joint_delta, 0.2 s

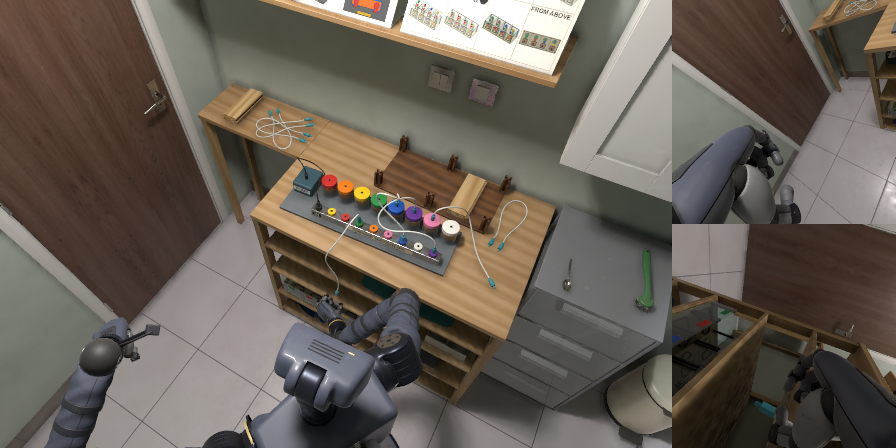R joints 43 36 -110 82 -38 -74 59, 519 -280 600, 60 -71 -38, 77 63 3, 10, tips 17 29 106, 18 65 107, 6 44 75, -10 40 67, -21 39 60. L joints 127 76 -84 121 93 -96 45, 420 322 1158, 0 1 -100, -100 0 0, 15, tips 17 -26 106, 17 -68 108, 7 -44 74, -10 -41 66, -21 -39 60. Torso joints 627. Base. Camera -181 59 2204, 51 -27 -81, -50 -87 -3

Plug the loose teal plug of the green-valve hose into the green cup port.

R511515504506515531502501t500500500i500500500m500500500l500500500 L500500500500500500500499t500500500i499500500m500500500r500500500l500500500 B500500500
